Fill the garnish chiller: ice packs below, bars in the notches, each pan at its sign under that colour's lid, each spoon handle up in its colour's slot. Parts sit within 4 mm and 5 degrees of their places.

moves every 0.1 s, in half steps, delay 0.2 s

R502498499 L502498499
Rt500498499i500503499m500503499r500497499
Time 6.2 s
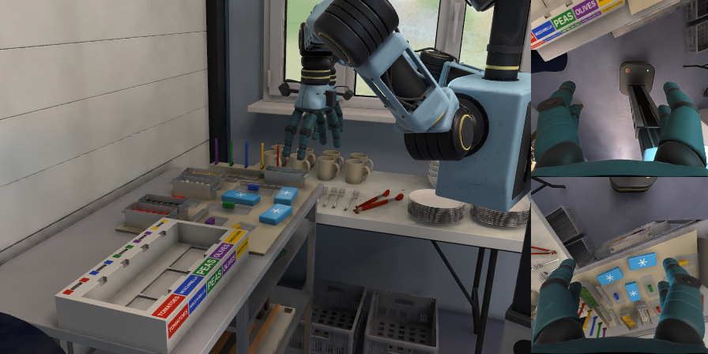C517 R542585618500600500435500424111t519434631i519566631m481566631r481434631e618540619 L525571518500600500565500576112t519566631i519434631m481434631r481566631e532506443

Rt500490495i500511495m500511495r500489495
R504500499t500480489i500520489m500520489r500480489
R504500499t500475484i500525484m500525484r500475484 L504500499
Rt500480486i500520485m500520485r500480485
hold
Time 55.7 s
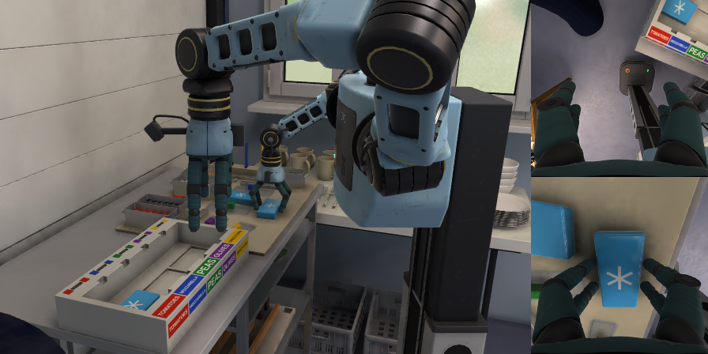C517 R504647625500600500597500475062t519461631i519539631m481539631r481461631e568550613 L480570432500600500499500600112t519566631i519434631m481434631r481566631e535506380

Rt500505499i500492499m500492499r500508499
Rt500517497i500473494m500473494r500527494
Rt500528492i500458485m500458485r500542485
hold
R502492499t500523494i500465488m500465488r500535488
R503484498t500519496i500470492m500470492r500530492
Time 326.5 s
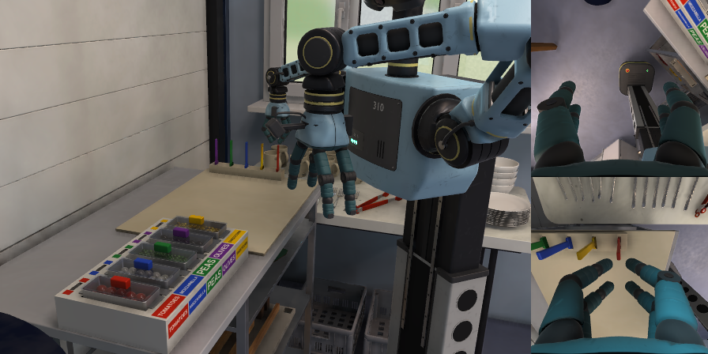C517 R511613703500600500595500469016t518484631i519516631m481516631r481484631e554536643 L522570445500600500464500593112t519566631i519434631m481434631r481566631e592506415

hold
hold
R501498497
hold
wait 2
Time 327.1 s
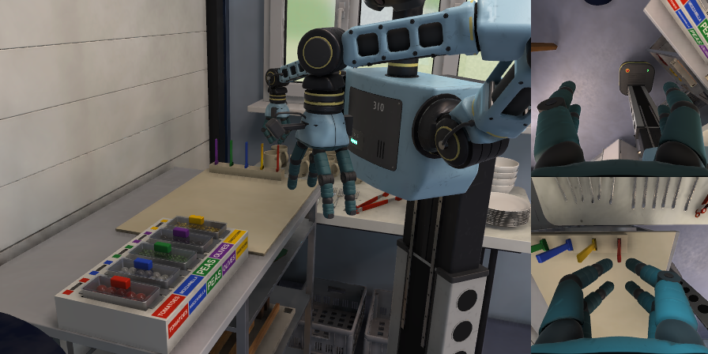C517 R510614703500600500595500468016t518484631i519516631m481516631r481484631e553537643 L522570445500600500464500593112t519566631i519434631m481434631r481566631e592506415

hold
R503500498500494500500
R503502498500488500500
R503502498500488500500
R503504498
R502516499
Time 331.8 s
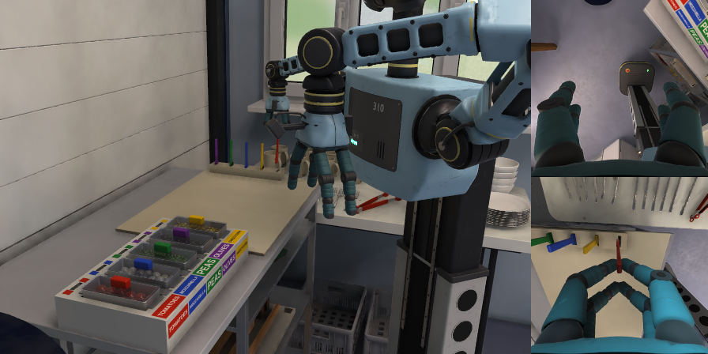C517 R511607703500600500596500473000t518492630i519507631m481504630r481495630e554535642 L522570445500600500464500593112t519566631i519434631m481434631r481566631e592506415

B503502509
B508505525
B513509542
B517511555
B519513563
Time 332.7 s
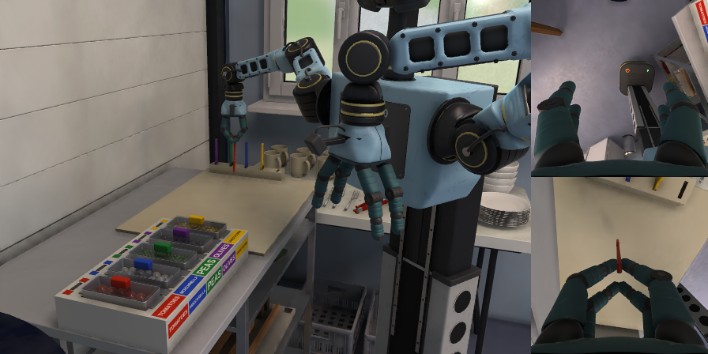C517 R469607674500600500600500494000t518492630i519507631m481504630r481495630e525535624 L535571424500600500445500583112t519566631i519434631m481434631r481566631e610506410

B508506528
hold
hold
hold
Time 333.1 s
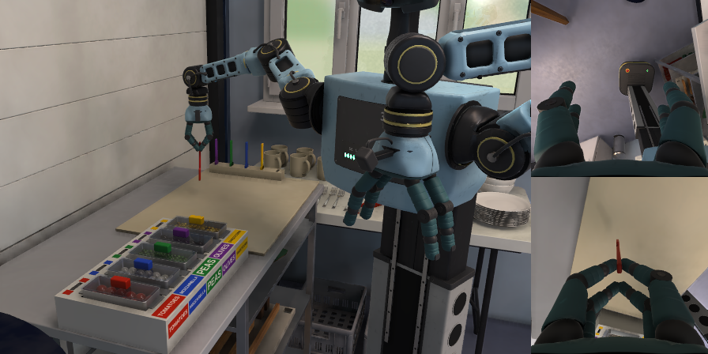C517 R446607650500600500600500508000t518492630i519507631m481504630r481495630e508535609 L545571412500600500434500575112t519566631i519434631m481434631r481566631e622506409

R501500502
hold
hold
hold
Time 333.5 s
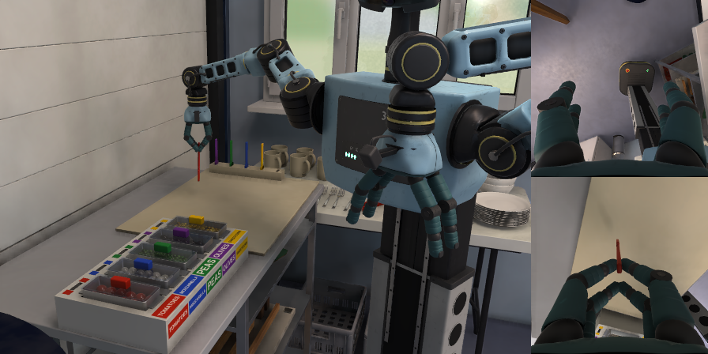C517 R447607652500600500600500508000t518492630i519507631m481504630r481495630e508535609 L546570414500600500434500575112t519566631i519434631m481434631r481566631e622506409

hold
hold
hold
Rt500529481e508514505
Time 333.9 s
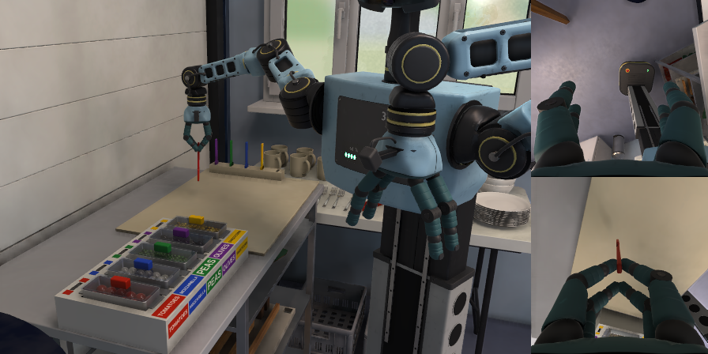C517 R446607651500600500600500508000t518492630i519507631m481504630r481495630e508535609 L546570413500600500434500575112t519566631i519434631m481434631r481566631e622506409

Re513526508
Re518542512
Re515544512
hold
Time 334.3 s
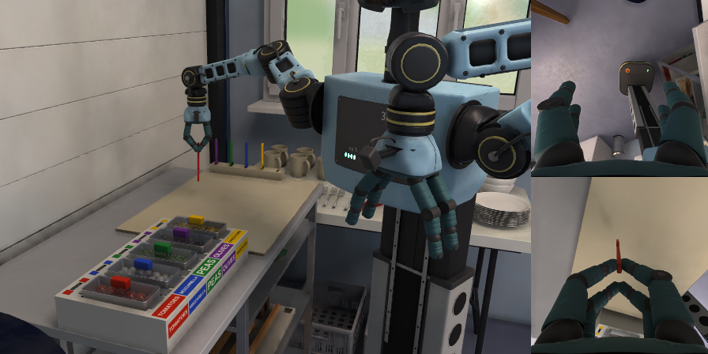C517 R446607651500600500600500508000t518492630i519507631m481504630r481495630e509536610 L546570413500600500434500575112t519566631i519434631m481434631r481566631e622506409

hold
hold
hold
hold
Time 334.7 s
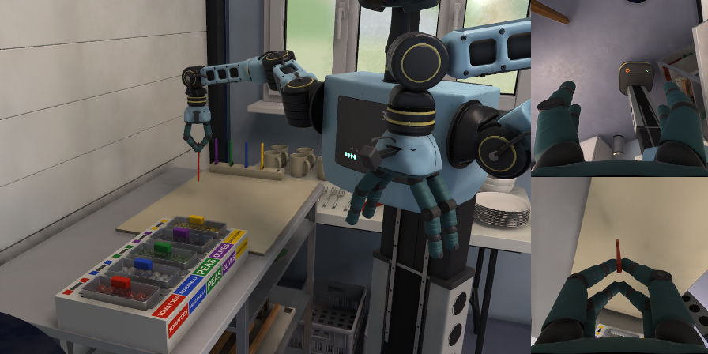C517 R446607651500600500600500508000t518492630i519507631m481504630r481495630e511542611 L546570413500600500434500575112t519566631i519434631m481434631r481566631e622506409

hold
R498484482
R494470461500502500500
R485464426500506500500i500456458
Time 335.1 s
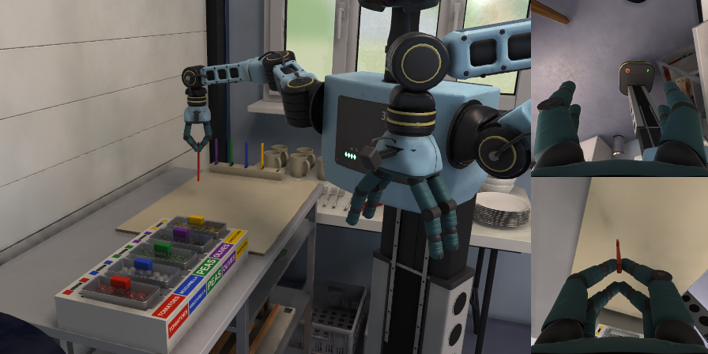C517 R446607651500600500600500508000t518492630i519507631m481504630r481495630e511542611 L546570413500600500434500575112t519566631i519434631m481434631r481566631e622506409

R477466396500508500500e521476499
R472474373500508500500e515478497
R469482360500508500500e509482496
R468490356498510501500e495484496
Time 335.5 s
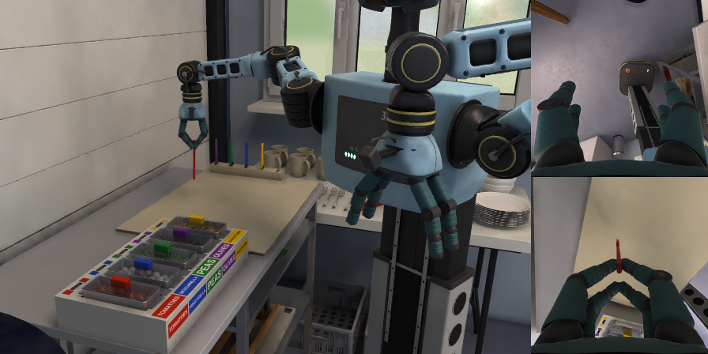C517 R444602640500600500600500505000t518492630i519507631m481504630r481495630e514538611 L546570413500600500434500575112t519566631i519434631m481434631r481566631e622506409

R466494353498510501500e485488495
R466496353498510501500e475492495
R468496352497510499500e467494493
R468496352497510499500e457500492
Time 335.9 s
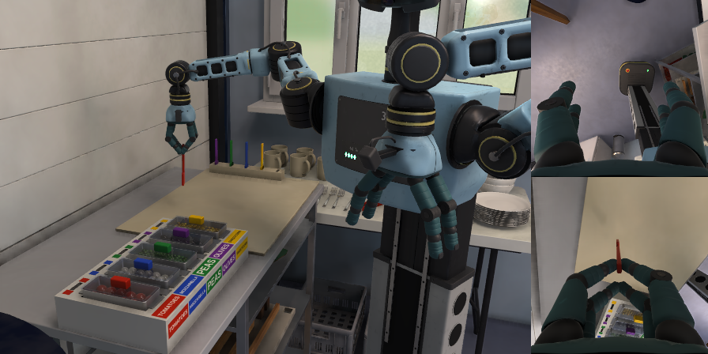C517 R438600617500600501600500500000t518492630i519507631m481504630r481495630e514535610 L546570413500600500434500575112t519566631i519434631m481434631r481566631e621506409

R468496352497510499500e447502489
R468496352498510501500e439510487
R468496352498510501500
R469496353498510501500
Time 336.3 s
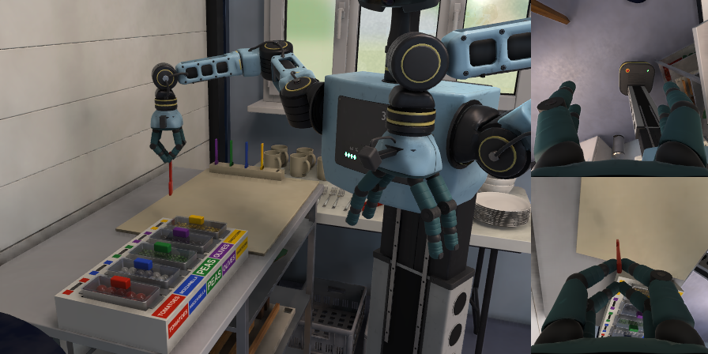C517 R432600594500600501600500495000t518492630i519507631m481504630r481495630e508535609 L546570413500600500434500575112t519566631i519434631m481434631r481566631e622506409

R469496353497510499500
R467496354498510501500
R467496354498510501500
R467496354498510501500
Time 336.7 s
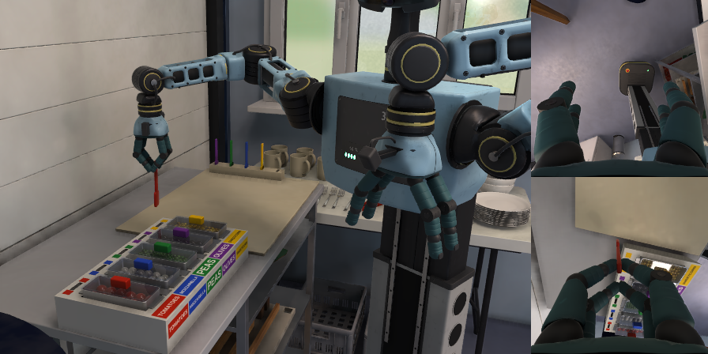C517 R427599571500600501599500489000t518492630i519507631m481504630r481495630e496537606 L546570413500600500434500575112t519566631i519434631m481434631r481566631e622506409

R470496355498510501500t500529482i500456457
R470496355498510501500
R470496355498510501500
R470496355498510501500
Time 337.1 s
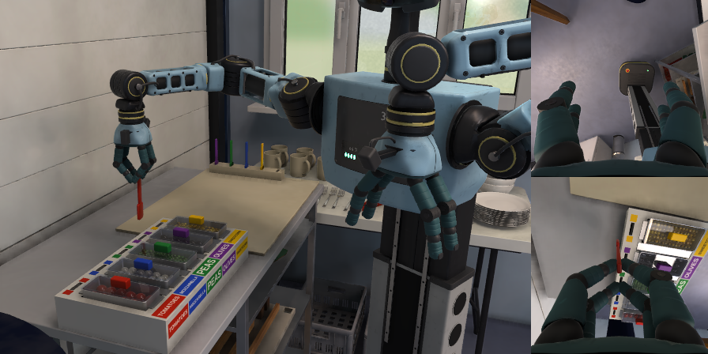C517 R421599548500600501599500484000t518492630i519507631m481504630r481495630e481544599 L546570413500600500434500575112t519566631i519434631m481434631r481566631e622506409

R469496353498510501500e419564391
R469496353498510501500e425550377
R469496353501510502500
R469496353501510502500
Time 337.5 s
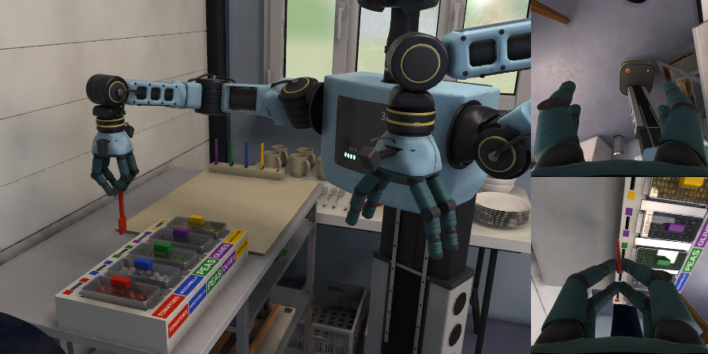C517 R415599525501600500598499478000t518492630i519507631m481504630r481495630e466556584 L546570413500600500434500575112t519566631i519434631m481434631r481566631e622506409

R470496355499510503500
R469500358499508503500
R471504364499508503500
R473510379499508503500
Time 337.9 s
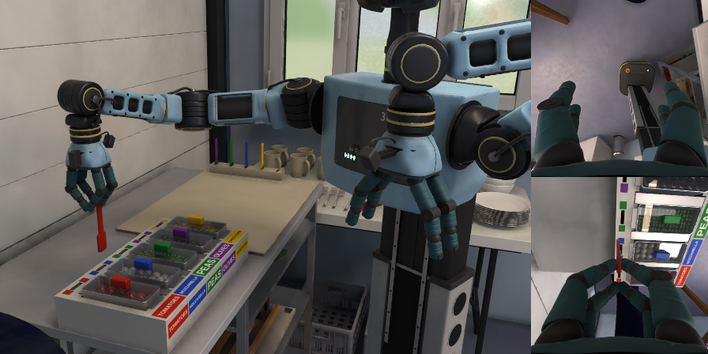C517 R410598502501600500596499473000t518492630i519507631m481504630r481495630e457561563 L546570413500600500434500575112t519566631i519434631m481434631r481566631e622506409

R478516397
R482524426499506503500
R489526450
R494522476
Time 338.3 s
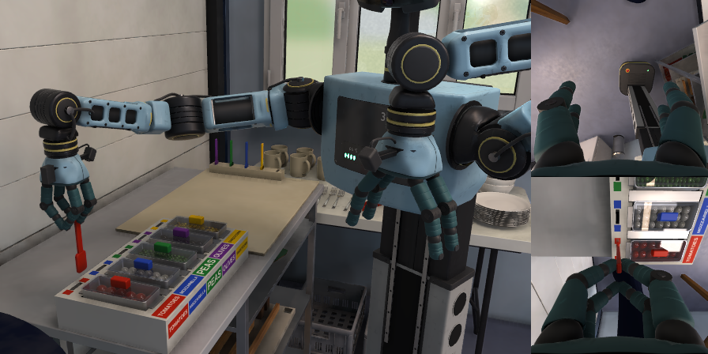C517 R405600482501600500595499469000t518492630i519507631m481504630r481495630e454561541 L546571412500600500434500575112t519566631i519434631m481434631r481566631e622506409

hold
R499504498
hold
hold
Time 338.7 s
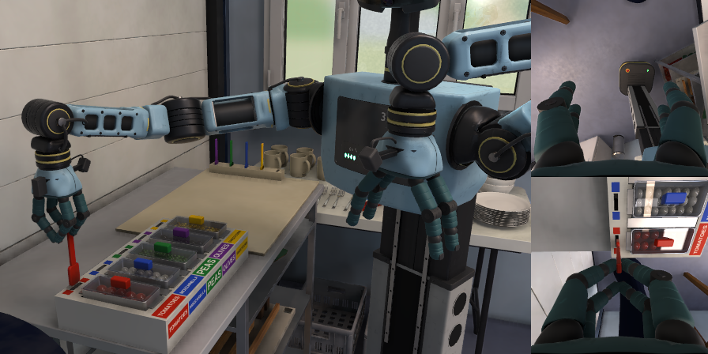C517 R404603478500600500595500468000t518492630i519507631m481504630r481495630e455561534 L546571413500600500434500575112t519566631i519434631m481434631r481566631e622506409

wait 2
R503500508
R500500512
R500500512
R501500509
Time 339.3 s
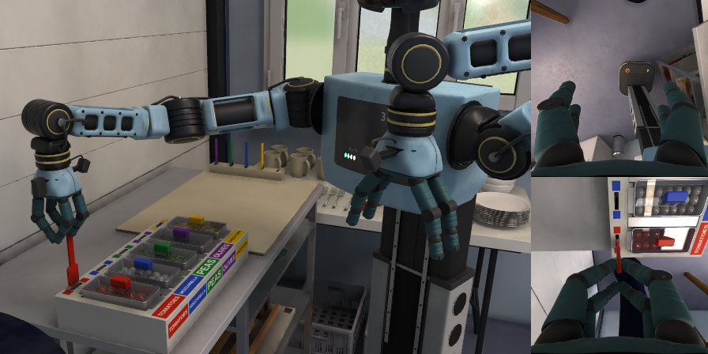C517 R404604478500600500595500468000t518492630i519507631m481504630r481495630e455561534 L546571413500600500434500575112t519566631i519434631m481434631r481566631e622506409

R503502505
R502504503
R501510502499500498500
R501520502
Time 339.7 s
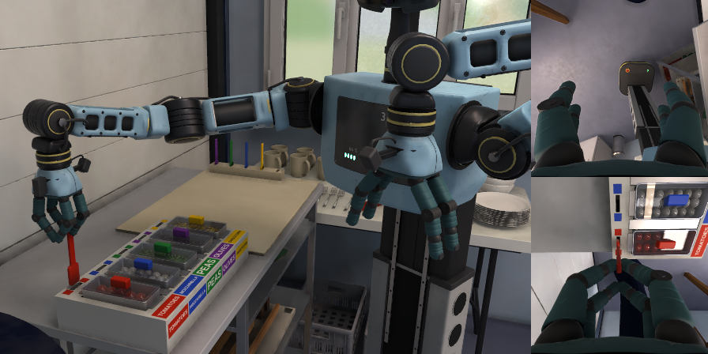C517 R404604479500600500595500468000t518492630i519507631m481504630r481495630e455561535 L546570413500600500434500575112t519566631i519434631m481434631r481566631e622506409

R501530502
R499538503499500498500
R501542504t500529482i500456456
R501544504499500498500
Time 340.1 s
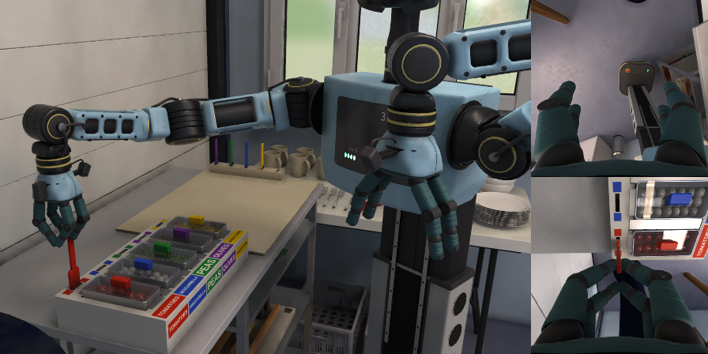C517 R403607479501600500595499468000t518492630i519507631m481504630r481495630e455562535 L546571413500600500434500575112t519566631i519434631m481434631r481566631e622506409

R502538503
R503532501
R503522501
R503512501
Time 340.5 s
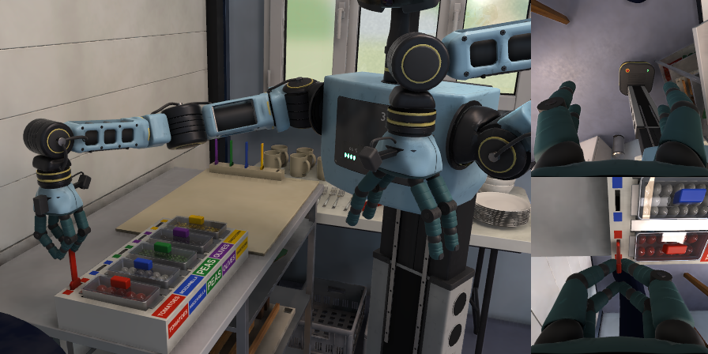C517 R403614479502600499595498468000t518492630i519507631m481504630r481495630e455565535 L546571413500600500434500575112t519566631i519434631m481434631r481566631e622506409

hold
hold
hold
hold
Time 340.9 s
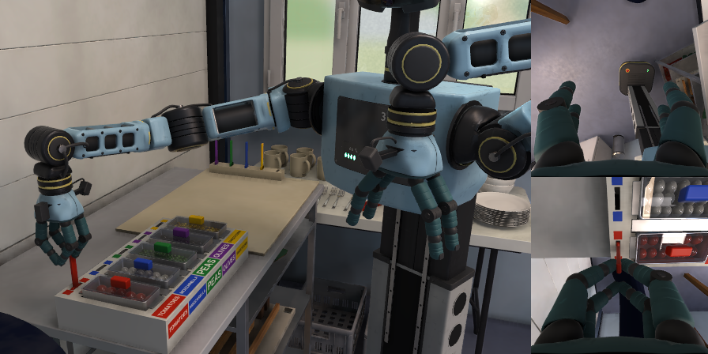C517 R403616479502600499595498468000t518492630i519507631m481504630r481495630e456566535 L546570413500600500434500575112t519566631i519434631m481434631r481566631e622506409

R501500502t500515493i500473482m500477485r500523486
R501498502t500501500i500500501m500501500r500501500
Rt500498500i500502500m500502500r500498500
R501496502t500496500i500504500m500504500r500496500
R501480502t500494500i500506499m500507500r500494500
R503460501t500494500i500506499m500507500r500494500
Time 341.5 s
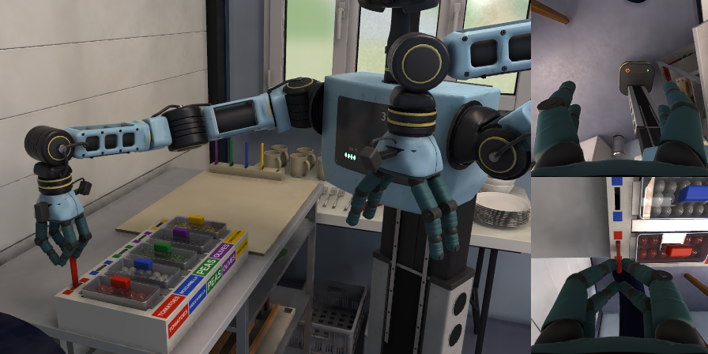C517 R403616479502600499595498468002t518490631i519509632m481506631r481493630e456566535 L546571413500600500434500575112t519566631i519434631m481434631r481566631e622506409

R503446501t500497501r500495501
R504446502i500502500m500504500
R504462502t500501500
Rr500498500
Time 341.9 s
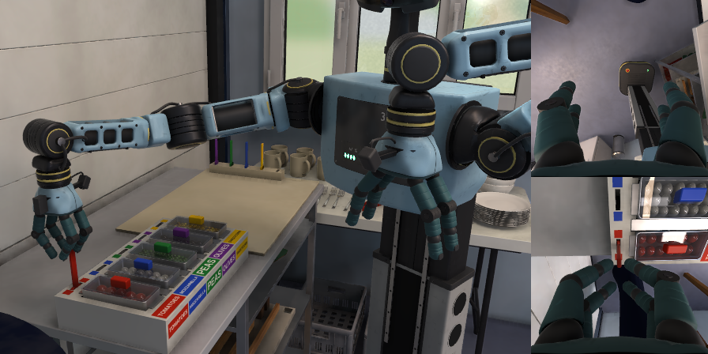C517 R403612479502600499595498468014t518484631i519515631m481513631r481487630e455564535 L546571413500600500434500575112t519566631i519434631m481434631r481566631e622506409

hold
R501496502r500499500
hold
hold
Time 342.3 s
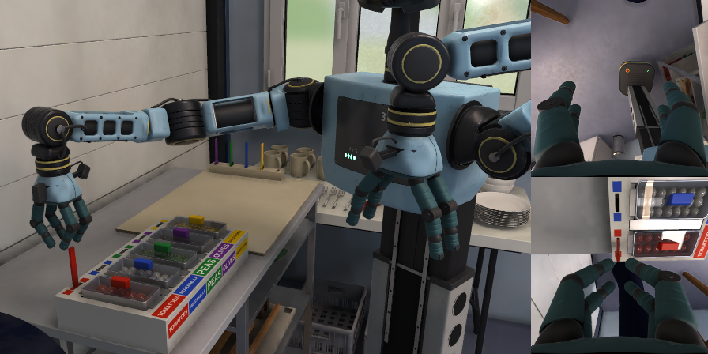C517 R403607479502600499595498468014t518485631i519515631m481515631r481485631e455562535 L546570413500600500434500575112t519566631i519434631m481434631r481566631e622506409

hold
B495497500
B487492500
B478487500
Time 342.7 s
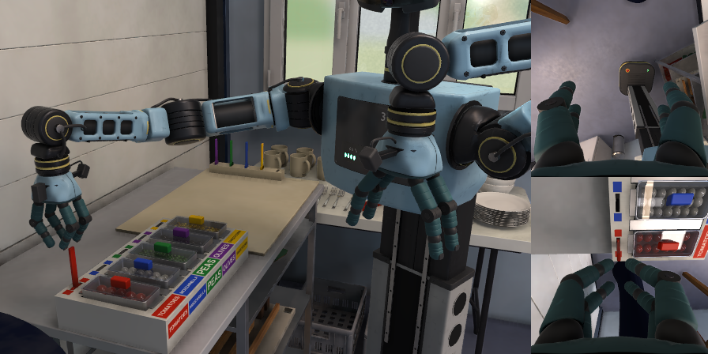C517 R403607479502600499595498468014t518485631i519515631m481515631r481485631e455562535 L546571413500600500434500575112t519566631i519434631m481434631r481566631e622506409

B470482500
B462477500
B455473501
R502500503 B449469501
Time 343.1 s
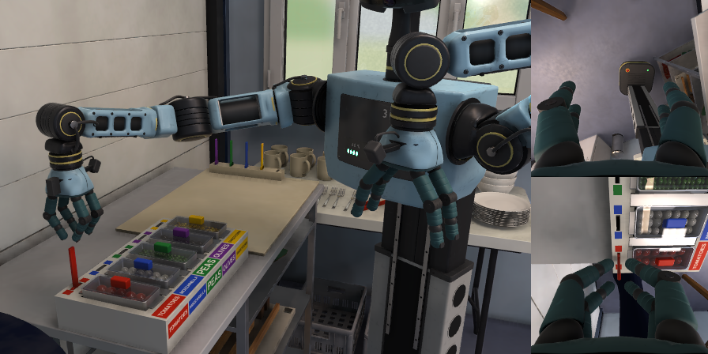C517 R407607490502600499595498468014t518485631i519515631m481515631r481485631e458562545 L550571424500600500434500575112t519566631i519434631m481434631r481566631e626506418

B445467500
B443466500
B442465500
B442465501
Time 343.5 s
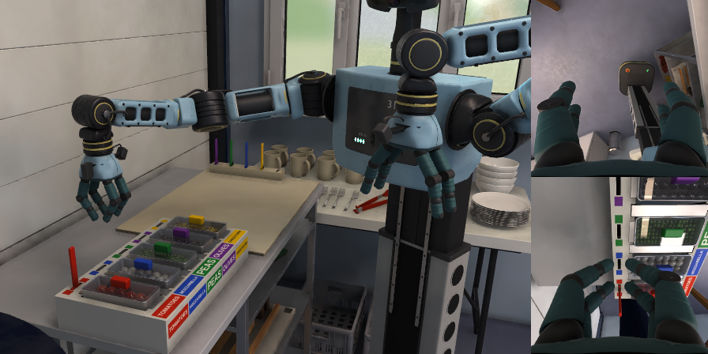C517 R415607515502600499595498468014t518485631i519515631m481515631r481485631e465562568 L558571449500600500434500575112t519566631i519434631m481434631r481566631e633506442

B444466501
B447468500
B452471500
B457474500
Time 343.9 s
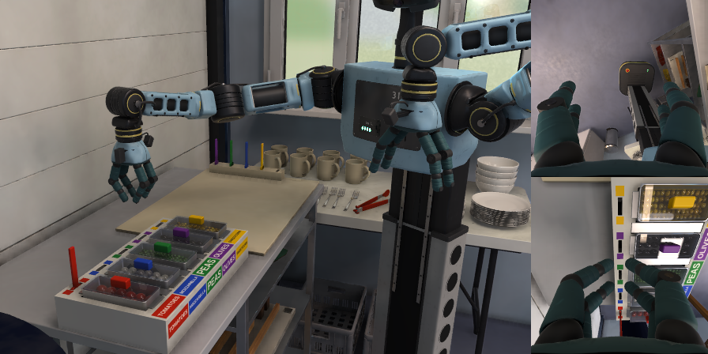C517 R424607543502600499595498468014t518485631i519515631m481515631r481485631e474562595 L567570477500600500434500575112t519566631i519434631m481434631r481566631e642506470

B464478501
B472483500
B481489500
B490494500
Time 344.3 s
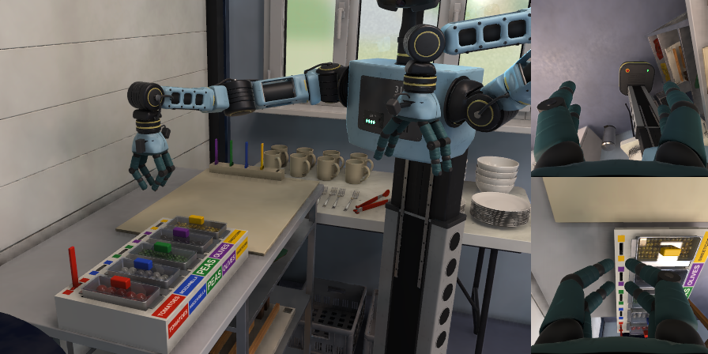C517 R430607563502600499595498468014t518485631i519515631m481515631r481485631e481562616 L573570497500600500434500575112t519566631i519434631m481434631r481566631e648506491

hold
hold
hold
hold
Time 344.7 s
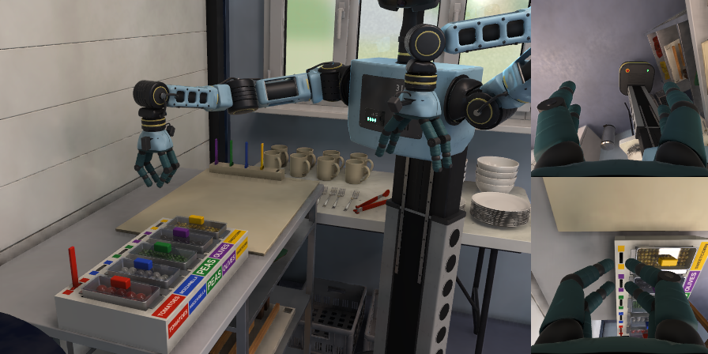C517 R431607567502600499595498468014t518485631i519515631m481515631r481485631e483562622 L574570501500600500434500575112t519566631i519434631m481434631r481566631e650506497

hold
hold
hold
hold
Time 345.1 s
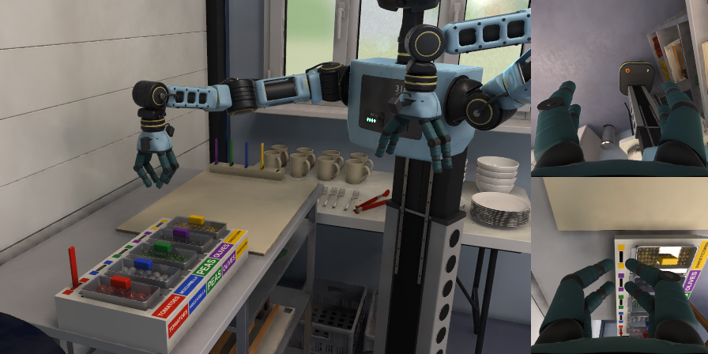C517 R431607566502600499595498468014t518485631i519515631m481515631r481485631e483562622 L574570501500600500434500575112t519566631i519434631m481434631r481566631e650506497

hold
hold
hold
hold
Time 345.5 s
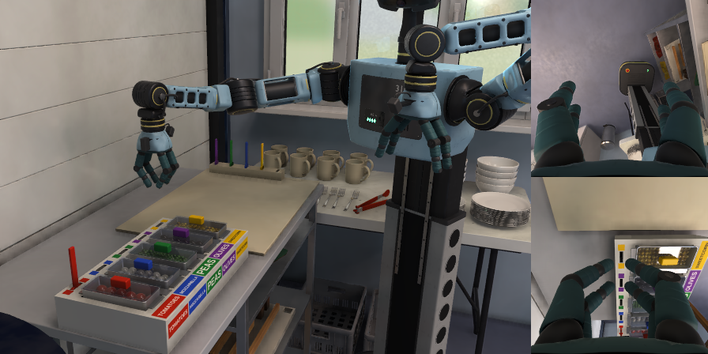C517 R431607566502600499595498468014t518485631i519515631m481515631r481485631e483562622 L574571500500600500434500575112t519566631i519434631m481434631r481566631e650506497

R505490523t500499500i500501500m500501500r500499500
R509482547
R513480585
R516486616501500502500t500499500
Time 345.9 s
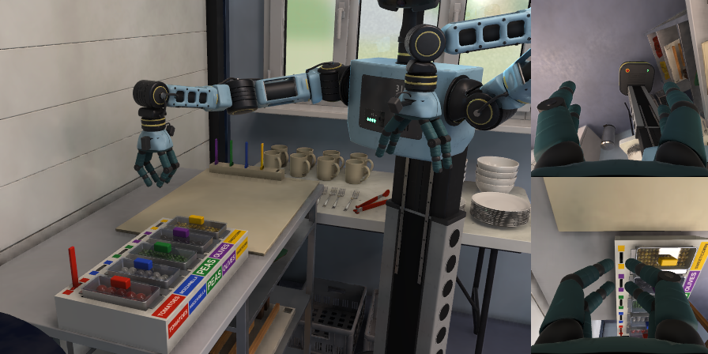C517 R431606568502600499595498468014t518485631i519516631m481515631r481485631e482562623 L574571500500600500434500575112t519566631i519434631m481434631r481566631e650506497

R519494638
R522498648
R523500652
R523500652501502502500
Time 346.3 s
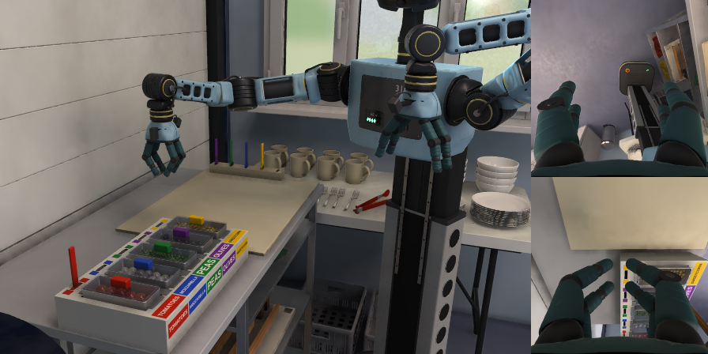C517 R433605585500600499595499468016t518484631i519516631m481516631r481484631e482563639 L574570500500600500434500575112t519566631i519434631m481434631r481566631e650506497

R523502652
R523500652
R523500652
R523500652
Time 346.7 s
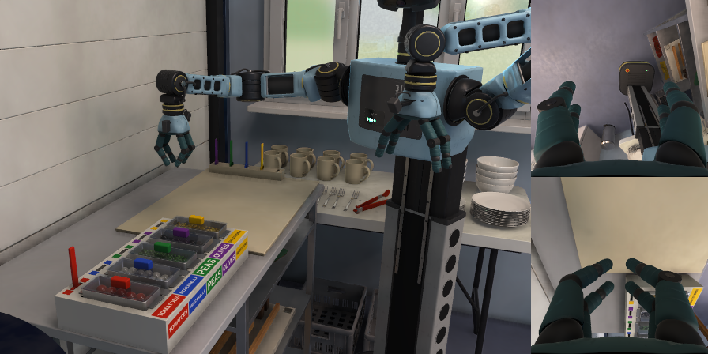C517 R436605609499600499595500467016t518484631i519516631m481516631r481484631e488561661 L574570500500600500434500575112t519566631i519434631m481434631r481566631e650506497

R523500652
R522500651
R522500651
R522500651
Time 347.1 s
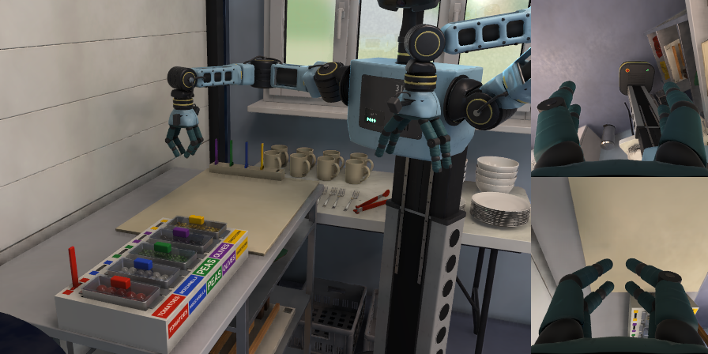C517 R439606633499600499595500467016t518484631i519516631m481516631r481484631e499552678 L574570501500600500434500575112t519566631i519434631m481434631r481566631e650506497

R524500649e566452543
R524500649e565462537
R524500649
R523500652
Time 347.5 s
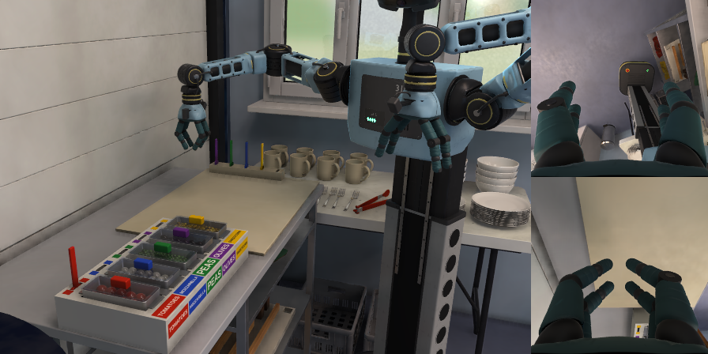C517 R442606656500600499595500467016t518484631i519516631m481516631r481484631e511542687 L574570501500600500434500575112t519566631i519434631m481434631r481566631e650506497

R522500651
R522500651503502501500
R524502649
R524502649
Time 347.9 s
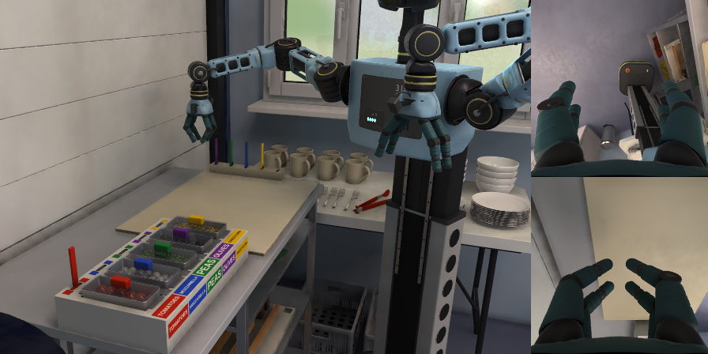C517 R445607680500600499594500467016t518484631i519516631m481516631r481484631e519537692 L574570501500600500434500575112t519566631i519434631m481434631r481566631e650506497

R522504648
R521508642
R521516627e492524503
R518522608
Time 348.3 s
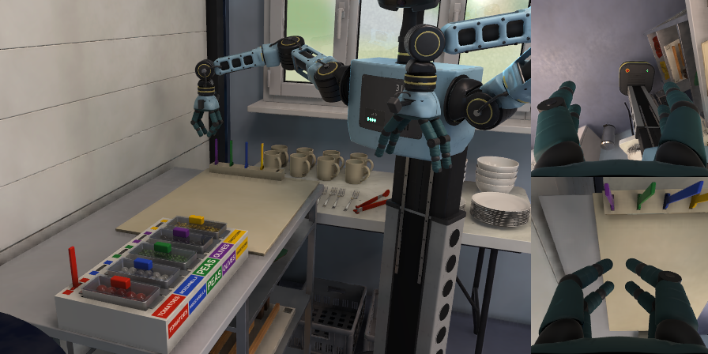C517 R448607704500600499594500466016t518484631i519516631m481516631r481484631e523536693 L574570501500600500434500575112t519566631i519434631m481434631r481566631e650506497

R514526579
R511528553
R506520527
R503512512
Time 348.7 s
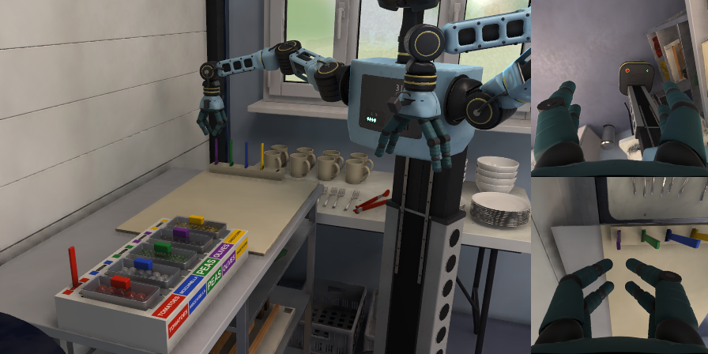C517 R451611721500600499594500466016t518484631i519516631m481516631r481484631e521540693 L574570501500600500434500575112t519566631i519434631m481434631r481566631e650506497

hold
hold
R502498499500500500500
hold
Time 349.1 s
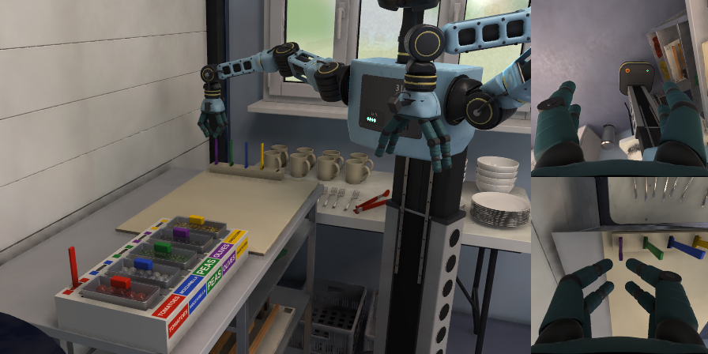C517 R451613723500600500594500466016t518484631i519516631m481516631r481484631e520542693 L574570501500600500434500575112t519566631i519434631m481434631r481566631e650506497

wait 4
R504498499
hold
hold
hold
R507500500
hold
R508502502
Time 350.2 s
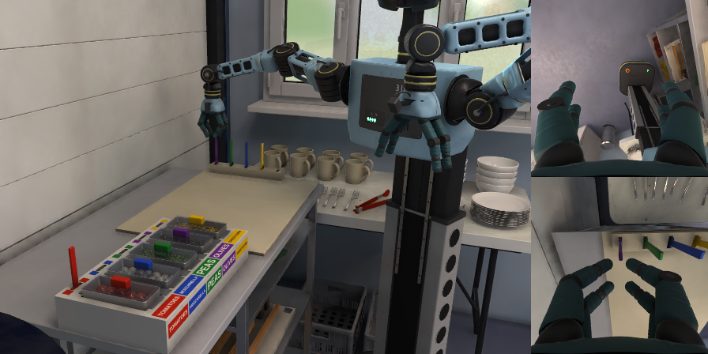C517 R451613723500600500594500466016t518484631i519516631m481516631r481484631e520542693 L574570501500600500434500575112t519566631i519434631m481434631r481566631e650506497

R506506501
R504516499
R503528501500498500500
R503538501
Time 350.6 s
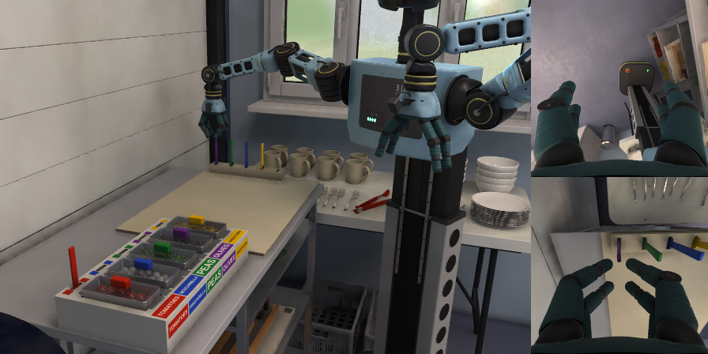C517 R452614723500600500594500466016t518484631i519516631m481516631r481484631e520542693 L574570501500600500434500575112t519566631i519434631m481434631r481566631e650506497

R502540499
R502530499
R503518501
hold
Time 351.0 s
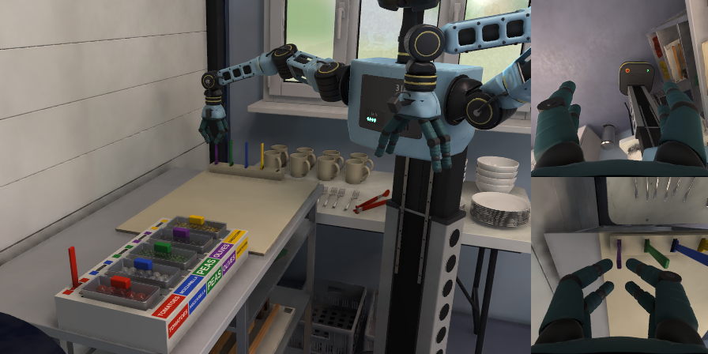C517 R452620723500600500595500467016t518484631i519516631m481516631r481484631e519543693 L574570501500600500434500575112t519566631i519434631m481434631r481566631e650506497

hold
hold
Rt500505500i500495500m500496500r500505500
hold
Rt500505500
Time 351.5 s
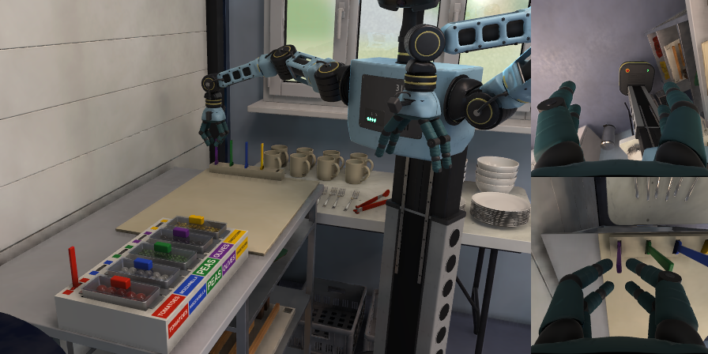C517 R452622723500600500594500467016t518484631i519516631m481516631r481484631e518544693 L574570501500600500434500575112t519566631i519434631m481434631r481566631e650506497

Rt500505500i500495500m500496500r500505500
Rt500505500i500495500m500496500r500505500
Rt500505500i500495500r500505500
Rt501500500i500501500m500496501r500505500
